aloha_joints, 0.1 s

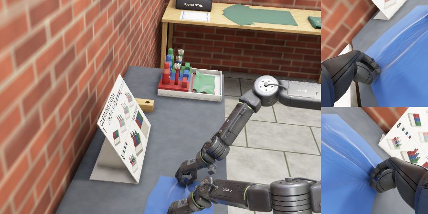R joints 89 20 -125 76 51 -44 90, 634 -110 10, 0 0 -100, 100 -8 0, 4, tips 14 35 100, 19 47 102, 5 56 102, -8 34 52, -17 33 47. L joints 87 18 -123 70 55 -39 77, 650 90 10, 0 0 -100, -100 7 0, 0, tips 13 -41 98, 21 -39 102, 5 -47 101, -8 -34 50, -18 -33 46. Torso joints 761. Base. Camera 635 1024 996, 9 -86 -50, -99 -13 4
[1.518, 0.313, -2.140, 1.221, 0.961, -0.677, 1.345, 0.00, 0.013, -0.041, 0.098, 0.021, -0.039, 0.102, 0.005, -0.047, 0.101, -0.008, -0.034, 0.050, -0.018, -0.033, 0.046, 1.551, 0.354, -2.178, 1.330, 0.891, -0.773, 1.567, 0.05, 0.014, 0.035, 0.100, 0.019, 0.047, 0.102, 0.005, 0.056, 0.102, -0.008, 0.034, 0.052, -0.017, 0.033, 0.047, 0.761, 0.000, 0.000, 0.000]

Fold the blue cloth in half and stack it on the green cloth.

[1.518, 0.309, -2.140, 1.216, 0.969, -0.677, 1.338, 0.07, 0.013, -0.032, 0.104, 0.020, -0.049, 0.105, 0.005, -0.049, 0.105, -0.008, -0.034, 0.056, -0.017, -0.033, 0.050, 1.550, 0.354, -2.179, 1.329, 0.891, -0.773, 1.567, 0.00, 0.015, 0.046, 0.096, 0.017, 0.037, 0.100, 0.005, 0.048, 0.101, -0.008, 0.034, 0.051, -0.017, 0.033, 0.045, 0.761, 0.000, 0.000, 0.000]
